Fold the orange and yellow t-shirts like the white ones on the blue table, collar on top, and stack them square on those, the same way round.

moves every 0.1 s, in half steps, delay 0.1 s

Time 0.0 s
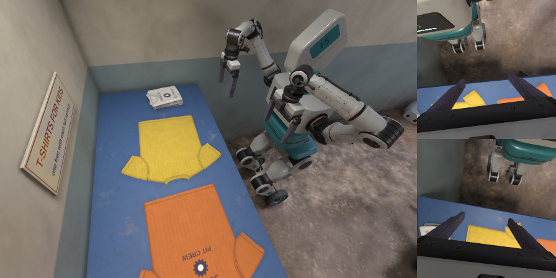C549 R535651475500600500534500406128e567597542 L585648397500600500535500406128e644600355

hold
B504500500
B513500500
B525500500
B537500499
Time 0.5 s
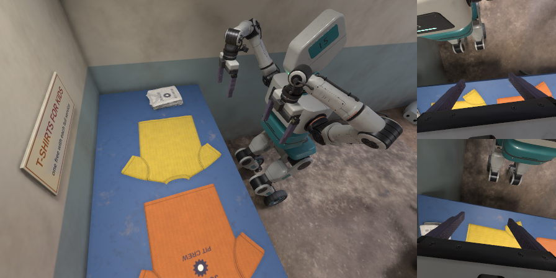C549 R530651473500600500534500406128e562597540 L580647395499600500534500406128e639600353

B547500499
B555500499
B560500500
B563500500
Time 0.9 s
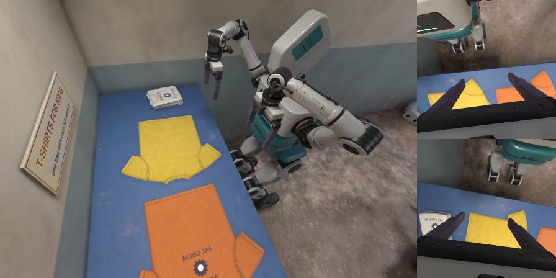C549 R511651466500600500534500406128e547597534 L561647389499600500534500406128e623600348

B562500499
B559500499
B553500499
B546500499
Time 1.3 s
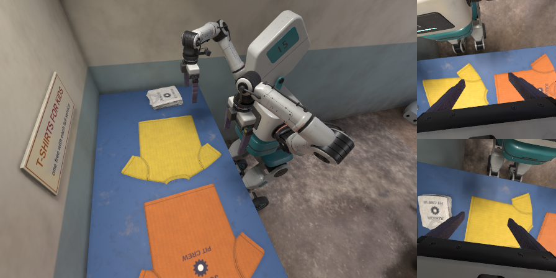C549 R483652456500600500534500406128e515597523 L532648378500600500534500406128e592600336

B536500500
B525500500
B512500500
hold
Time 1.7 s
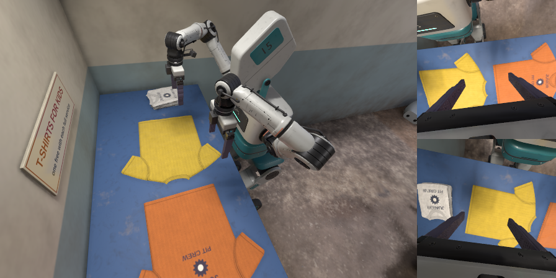C549 R471652452500600500534500406128e504597519 L521648374500600500534500406128e580600332

hold
hold
hold
hold
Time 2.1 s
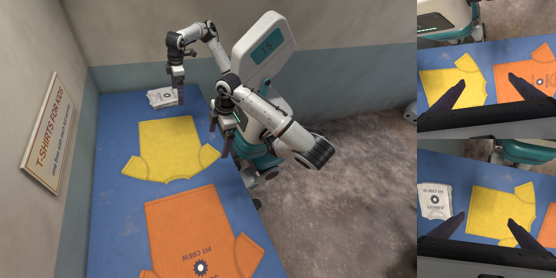C549 R472651453500600500534500406128e505597519 L522648375500600500534500406128e581600333

hold
R502508503500506500500 L501508504500506500500
R503516508500514500493e495508514 L501516509500514500493e489512491
R504520509500518500500e495510516 L501522512500518500500
R504522509500518500488e495512516 L501524514500518500488
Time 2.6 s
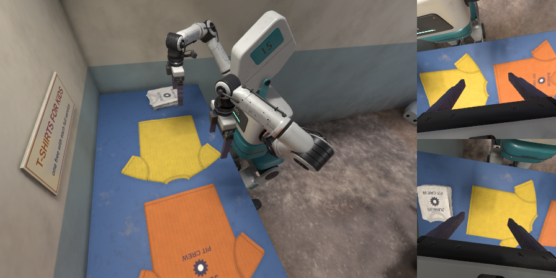C549 R473653453500600500529500404128e504598521 L522649376500600500529500404128e580601332

R505522511500520500500e495512516 L503526515500520500500
R507524512500522500494e494514519 L503526515500524500495
R507528512500524500500e495512521 L503530518500524500500
R507530512500526500494e495514521 L501532519500526500493
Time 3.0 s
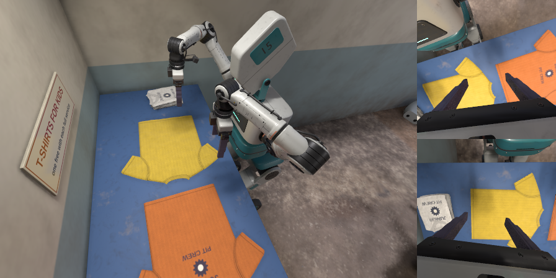C549 R474659456500600500511500401110e503601526 L522656379499600500511500401111e577603330

R506532515500528500500e497514520 L503534520500528500500
R507532517500528500493e494518522 L503534520502528499494
R507534517500530500500e491524524 L504536522502530499500
R507536517499532498493e489526523 L504538522500530500493
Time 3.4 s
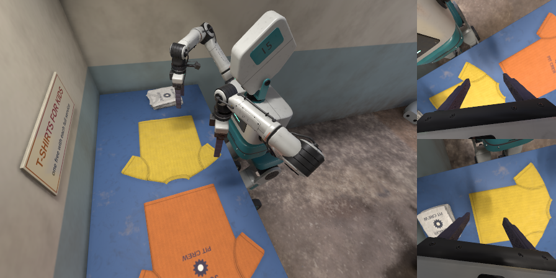C549 R475666459499600500490500401097e501605530 L523663384500600500490500401098e573604329

R507536517499532498500e495520521 L504540522500532500500
R507536517500532500493e500514520 L502540523500534500493
R509538519500532500500e498518521 L502540523501534502500
R509538519500534500493e494524522 L505540524501532502493
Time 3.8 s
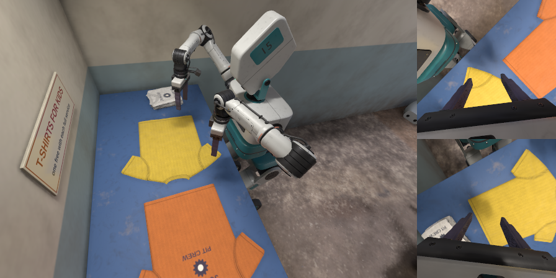C549 R477674463500600500465500406083e501609536 L523672389500600499465499406084e569606329

R509538519500534500500e497522520 L505540524500532500500
R510538517500534500493e500518517 L502540523502534499493
R507538517500534500500e497522520 L502540523502534499500
R507538517500532500493e494528519 L504540522500532500493
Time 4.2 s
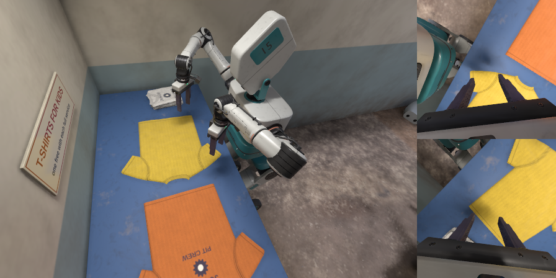C549 R479683467500600500442500419069e500614540 L524681394500600500442500418070e562609330

R509536519500532500500 L502540523500532500500
R507536517500532500494 L504538522500532500494
R506534515500530500500e497522517 L504538522500530500500
R509532516502528499494e493530518 L503536520501528502495
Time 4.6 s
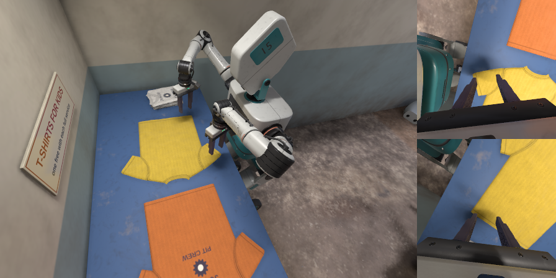C549 R481691471499600500424500435056e500619544 L525690399500600499424500435057e555611333

R506532515500528500500 L504534519501528502500
R506530515500526500495 L503532518500526500495
R508528514500524500500e501522514 L503530518500524500500
R505526511500524500493e496528515 L502528516502524499493
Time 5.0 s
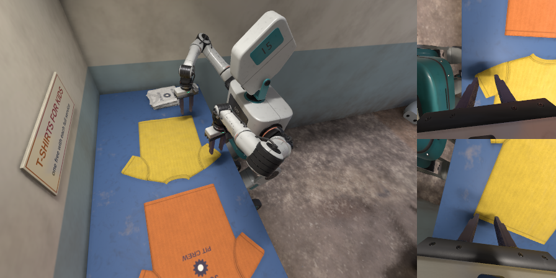C549 R482697474500600500413500450045e499623547 L525697403500600500413500450047e551613334

R505524511500522500500 L502526516502522499500
R504522509500518500500 L501524514500518500500
R504520509500516500500 L502520513500516500500
R503516508500514500500 L501516509500516500500
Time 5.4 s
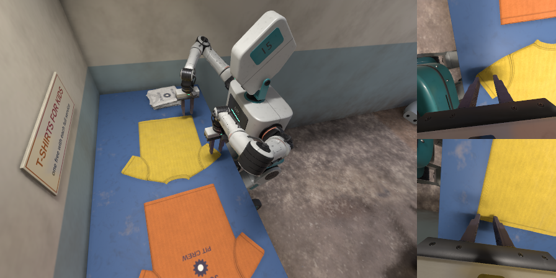C549 R483703477500600500406500467038e499629550 L526703407500600500406500467040e544616337

R502510506500510500500 L502510506
hold
L500500500
hold
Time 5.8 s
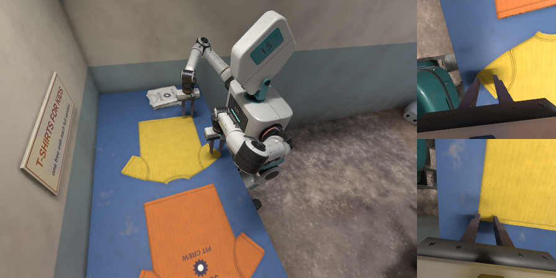C549 R484705478500600500404500473038e500630551 L526705408500600500404500472040e543617338

L500502500
R502506499 L502508499e501496502
R503514500e496512501 L504514499
R502520503e495518504 L504518499501500502500
R502522503e495520504 L506522501
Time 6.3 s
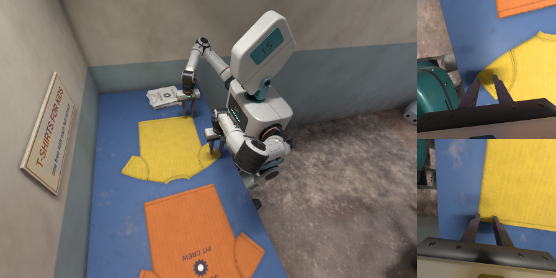C549 R484707478500600500404500473038e499632551 L526707408500600500404500472040e543617338

R503520500500498500500 L503522500
R503518500 L503518500
L503510500
hold
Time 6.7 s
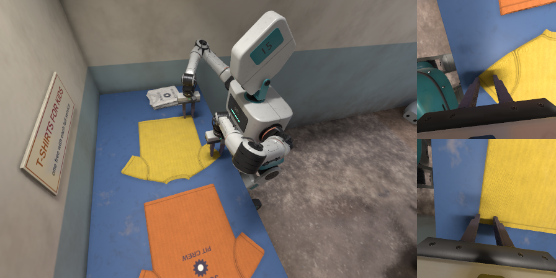C549 R485711478500600500404500472038e498634551 L527712408500600500404500472040e541618338

R500500500
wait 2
R500502500 L500502500
R500504500 L500504500
R500506500 L500506500
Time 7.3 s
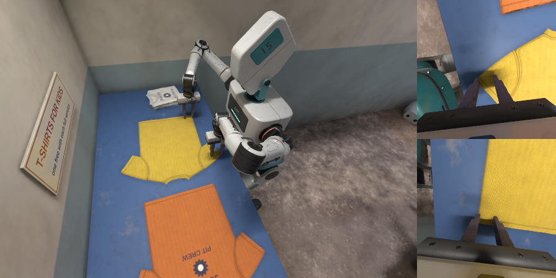C549 R485712478500600500404500472038e498634551 L527712408500600500404500472040e541619338

R500506500 L500506500
R500506500 L500506500
R500506500 L500504500
L500504500
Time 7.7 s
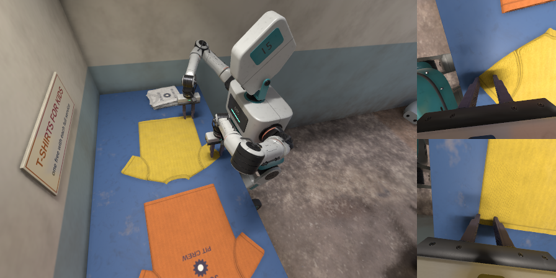C549 R485713478500600500404500472038e498634551 L527713408500600500404500472040e541619338

R500504500 L500506500
R500506500
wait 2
R500504500500500497494 L500504500500500500494
hold
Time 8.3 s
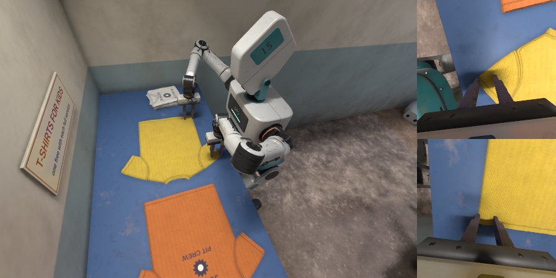C549 R485713478499600500404500472038e498635551 L527713408499600500404500472040e541619338

hold
hold
R500506500
R501506502
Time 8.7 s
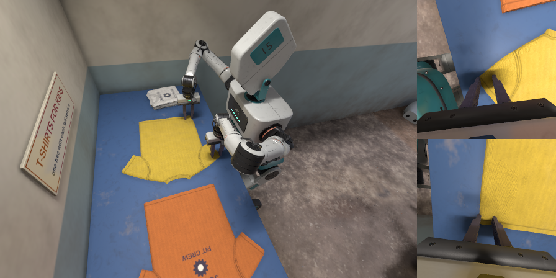C549 R484713478500600500404500472032e498634551 L527713408499600501404499472034e541619338

R501506502500500500496 L499504498500500500495
R498504501
R497506500500500497494 L496506498499502498494
R497506500 L493504498
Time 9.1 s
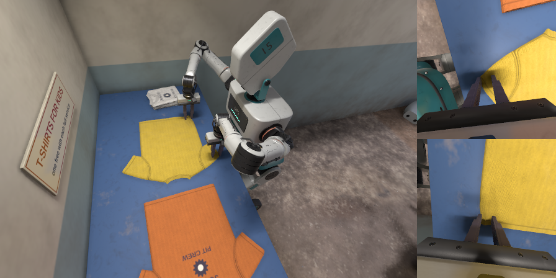C549 R484713478500600500404500472022e498635551 L527713408500600501404500473024e541619338

R497504500500500500496 L493504498500500500496
R494504499500500500500
R494504499499500498495 L496506498500500500494
R494506499 L493506498
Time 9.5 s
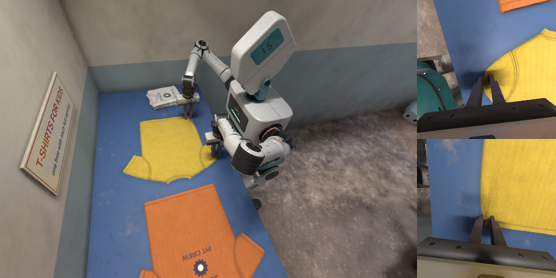C549 R483713478500600500404500472014e497635551 L526713408500600501404500473014e541620338

R494504499500500500496 L495504496500500500496
R493504498 L495504496
R494506499502502499497 L496506498497500500496
R494506499 L493504498
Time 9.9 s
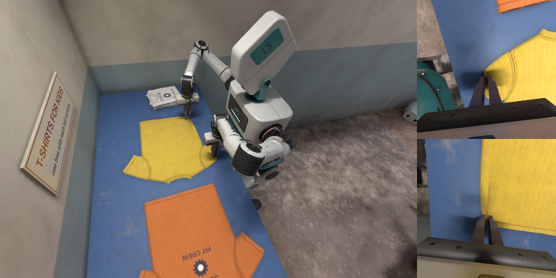C549 R483713478500600500404500472006e497634550 L525713407499600501404500473005e541620338

R494504499500500500500 L493504498500500500500
R494504499 L493506498
R492506499
L493504498
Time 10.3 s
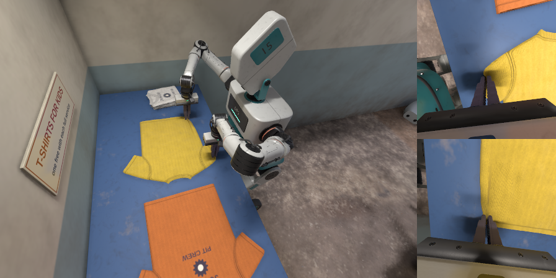C549 R482713477500600500404500472006e497634550 L524713407500600500404500473005e540620338

R494506499 L493506498
hold
R497504500
hold
R497506500
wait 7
R497500500501500494500 L497486500500500497500
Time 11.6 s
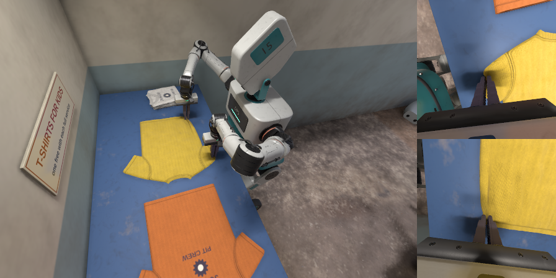C549 R481713477500600500404500472006e496634550 L524713407500600500404500473005e540620338

R497494500502502489500 L494468499501500494500
R497492500503502488500 L490458497500500493500
R497490500503500488500 L488458497500500493500
R494490499503500488500 L482460496502500493500
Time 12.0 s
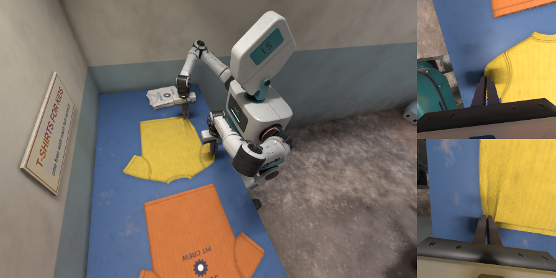C549 R481712477508600502404508473005e494633547 L522706406504600501404504473005e542619337

R494490499503500488500 L478462494502500493500
R493490498503500488500 L472464493501500494500e504490502
R493492498503500488500 L470466492501500494500
R493492498503500488500 L469468491501500494500
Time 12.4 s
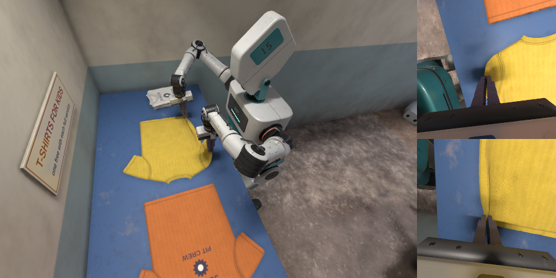C549 R479710477518598505405518473005e492632543 L517698405508600502404509472005e543618337

R492492499505500489500 L466472490501500494500
R490494497505500489500 L461476491501500494500
R490494497503500488500 L459480491501500494500
R488496497502500489500 L456484487502500496500
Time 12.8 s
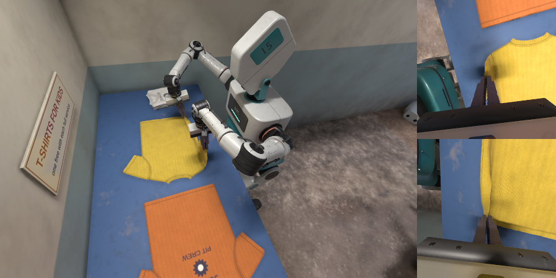C549 R478708476526596508407527474005e489631539 L509691403513599503405514473005e541619338

R489496498503500488500 L456486487502500496500
R490496497503500488500 L456490487501500494500e482506516
R490498497502500489495 L456494487501500494500e483504517
R493500498502500493500 L472498493
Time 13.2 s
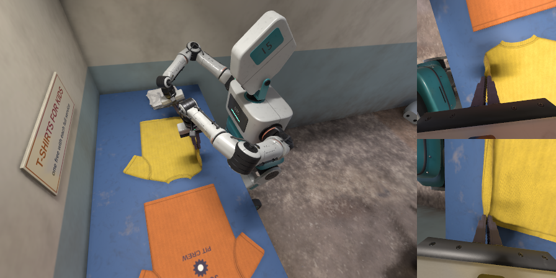C549 R475707475535593510410537475005e486632534 L499688400518598505405518473005e537621341

hold
hold
L500500500
hold
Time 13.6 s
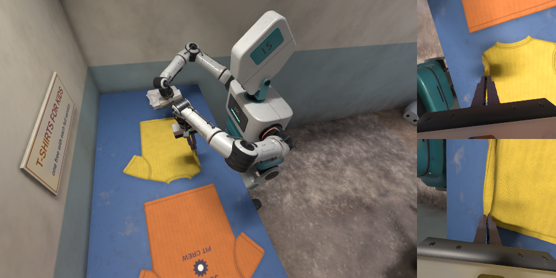C549 R475707475537592511411539475004e485632533 L497688399518598505406519473005e536621341

hold
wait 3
R497496500501500494500 L481498494502500496500
R494494499502500489500 L460498490502500493500
R490498497503500488500 L453504487502500493500
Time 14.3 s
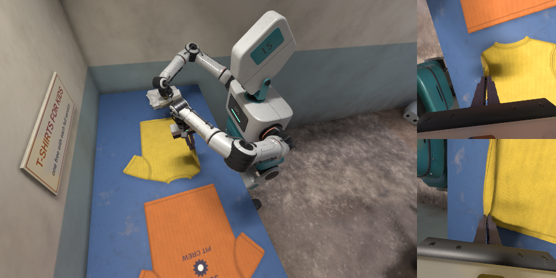C549 R474706475541591511413542475004e484632531 L493688398521598506406521473005e534623343

R490500497503500488500 L456510487501500494500
R490500497503498488500 L457514489501500494500
R490502497503500488500e487502472 L457518489501500494500e477516527
R490502497503500488500 L462522488501500494500
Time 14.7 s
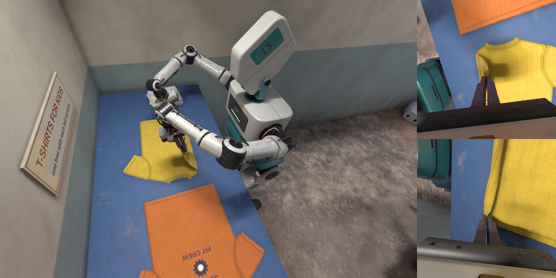C549 R472706474549586513417551476004e481633526 L483691395525596507407526473005e528627349

R492502499503500488500 L465524489502500496500
R492504499503500488500 L466528490502500496500
R493506498503500488500 L470530492501500494500
R493506498505500489500 L472534493501500494500
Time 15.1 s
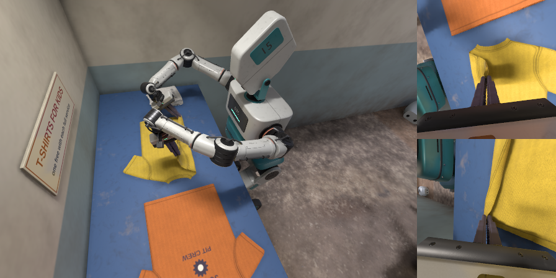C549 R470707474557581515422559478004e478636520 L476697393530595509409531474005e523633354

R494506499503500488500 L478536494501500494500
R496506498503500488500 L482536496501500494500
R497506500503498488500 L485538496502500496500
R498506501503498488500 L490538497502500496500
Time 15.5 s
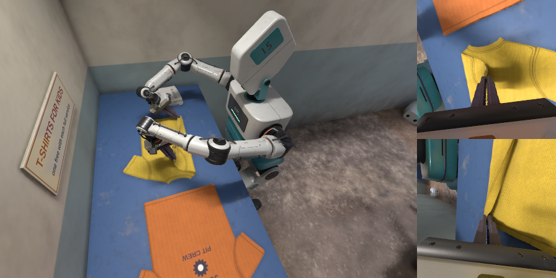C549 R469708474564575518428567479004e476639514 L471705392534593510410536474005e519641359

R500506500503500490500 L494536499499500496500
R500504500502500493500 L497522500
L499508498500500500500
L499500498
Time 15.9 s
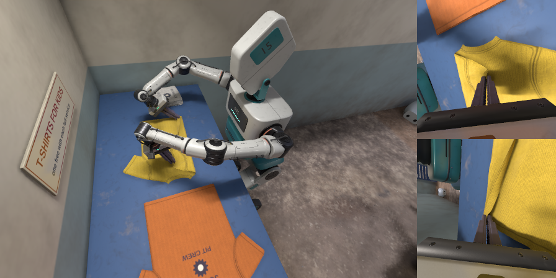C549 R469709474568571519432571480004e475642512 L471710392536593510411538474005e518644361

Le500494503
hold
hold
hold
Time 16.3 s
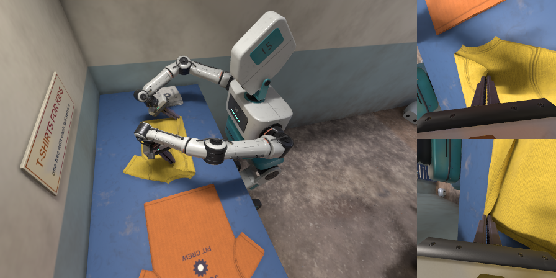C549 R469709474568571519432570480004e475642511 L471710392536593510411537474005e518644362

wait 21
R500500500500500500516 L500500500500500500515
R500498500 L500498500
R499496498502500499500 L499496498
R497494500 L497496500
R497496500 L497498500
R494498499 L496500498
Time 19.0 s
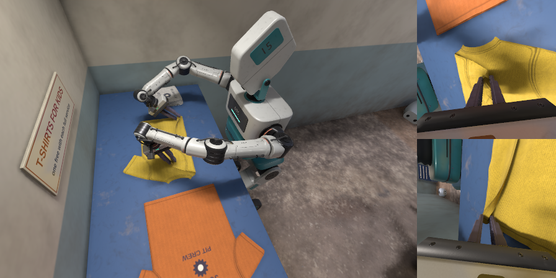C549 R468708473568571520432571481020e475642511 L470709392536593510411537474020e518643362

R488500497498500504500 L490500497500500503500
R482502496498500507500 L482500496498500507500
R481500494497500510500 L479500495497500510500
R481500494497500510500 L481500494497500510500
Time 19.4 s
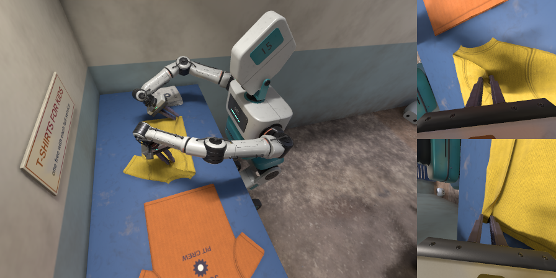C549 R466708473566573519430568480020e475641510 L467709391533594509410534474020e517643363

R479500495499500508500 L481500494499500508500
R478500494499500508500 L479500495499500508500
R478502494497500510500 L480502497497500510500
R479500495497500510500 L482502496497500510500
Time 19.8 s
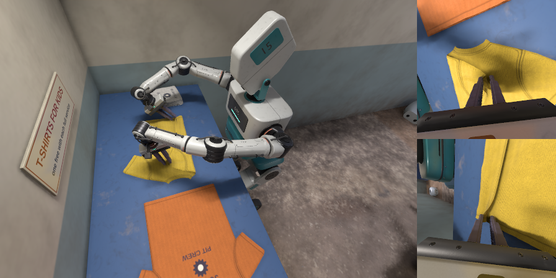C549 R461708471561578517425563478020e475641509 L463709389527596508408528473020e517643363

R479500495497500510500e501488494 L481500494497500510500
R478500494497500510500 L478498494497500510500
R477492492496500515500 L479488495497496510500
R471484491494500522500 L479476495497492512500
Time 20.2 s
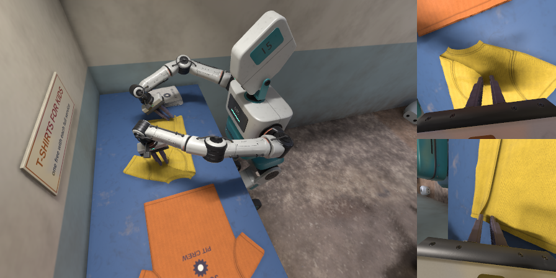C549 R456708470554582516421557477020e475638508 L459709388520598506406521473020e518641363

R470478492493500525500 L479470495495490514500
R471478491493500525500 L478470494495490514500e506472498
R470480492493500525500 L476472495497490512500
R470478492492502526500 L478470494497488512500
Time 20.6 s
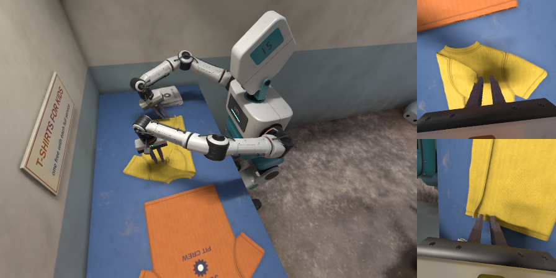C549 R450704468540591512413542475020e477633512 L455703387511599503407511466020e519637362

R470478492492502526500 L478470494495490514500
R472480493495500524500 L480474497494492512500
R484488495496500515500 L487484499498494507500
hold
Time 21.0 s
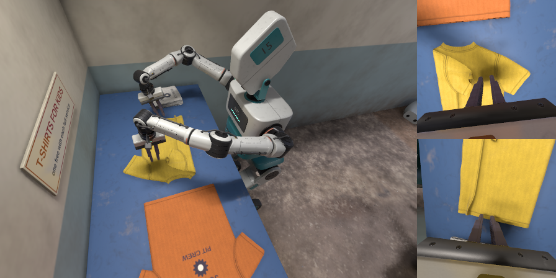C549 R444699466521598506406522473020e480628518 L450697386501600500409501458020e520633362

R500500500 L499500498
hold
R497500500
R492500499 L493500498501496502500
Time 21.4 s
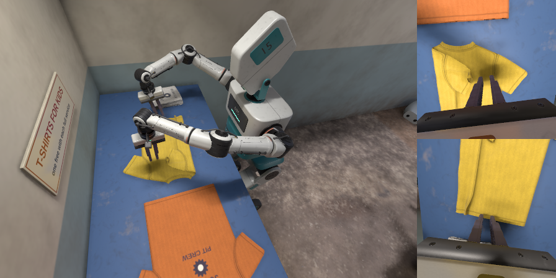C549 R443699466520598505406521473020e480628518 L449696386500600500409500458020e520633362

R485500496500500503500 L486500495504490505500
R478502494 L484502495503486508500
R475502493499500506500 L482502493504484509500
R472502493499500506500 L481500494506484508500
